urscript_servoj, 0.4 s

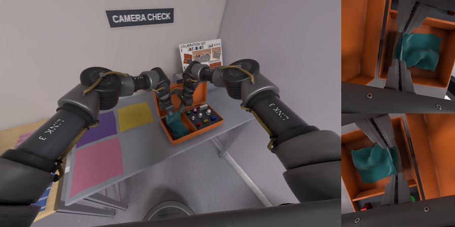R joints 95 5 -123 48 -58 38 33, 667 -120 131, -6 25 -97, 95 30 2, 3. L joints 94 -9 -116 52 -55 20 86, 641 -52 130, 10 -24 -97, -95 -31 -2, 2. Torso joints 813. Base. Head -5 46. Camera 131 -7 660, 69 -6 -72, -9 -100 0
servoj([1.6608, 0.0920, -2.1486, 0.8319, -1.0107, 0.6559, 0.5817]) # right
rq_move(248) # right
servoj([1.6446, -0.1528, -2.0220, 0.9030, -0.9679, 0.3456, 1.4961]) # left
rq_move(250) # left
set_torso([0.813])
set_base([0.000, 0.000, 0.0000])
set_head([-0.0869, 0.8043])

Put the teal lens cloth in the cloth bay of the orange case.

servoj([1.6512, 0.2405, -2.0436, 1.1059, -0.9736, 0.4480, 0.6588]) # right
rq_move(241) # right
servoj([1.6290, -0.1221, -1.9806, 1.0718, -0.9632, 0.1832, 1.5840]) # left
rq_move(255) # left
set_torso([0.821])
set_base([0.000, 0.000, -0.0003])
